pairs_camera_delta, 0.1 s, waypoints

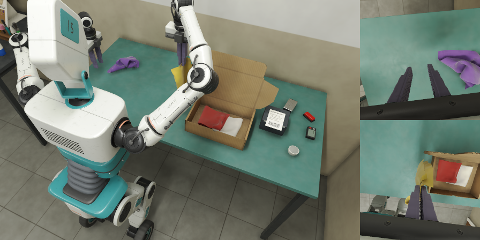R 10 -251 1085, 0 63 77, 91 31 -25, 3. L -459 -318 1405, -1 63 77, 34 -73 60, 39. Base. Camera 1018, 1 -63 -77

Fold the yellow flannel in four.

R: position x=+1 y=+0 z=-1 grip=-3 | L: position x=+0 y=+0 z=+0 rotation rx=-0.1 ry=+0.3 rz=+0.3 | base forward=+0 left=+0 turn_left=+0.0
